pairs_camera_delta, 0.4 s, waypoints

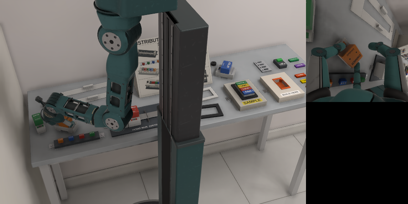R -389 65 1646, 20 16 97, 93 -34 -14, 67, tips 0 -42 152, 36 21 153, -36 21 152. Base. Camera 1159, -2 -77 -64

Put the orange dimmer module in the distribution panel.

position x=+0 y=+0 z=+0 rotation rx=+0.0 ry=+0.0 rz=+0.1 grip=-14 thumb thumb_x=+0 thumb_y=+7 thumb_z=+0 index index_x=-5 index_y=-3 index_z=+0 middle middle_x=+6 middle_y=-3 middle_z=+0 | base forward=+0 left=+0 turn_left=+0.0
